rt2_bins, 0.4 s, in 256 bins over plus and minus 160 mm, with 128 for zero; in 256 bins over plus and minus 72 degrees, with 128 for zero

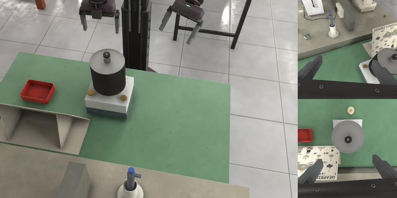R 520 -3 1259, 0 0 -100, -9 100 0, 110. L 496 274 1265, 70 -32 -64, -42 -91 0, 110. Base. Camera 1376 309 2025, -59 -8 -80, -18 98 4

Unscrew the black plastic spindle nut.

0 128 128 92 128 128 128 0 128 128 92 128 128 128 0 128 128 128
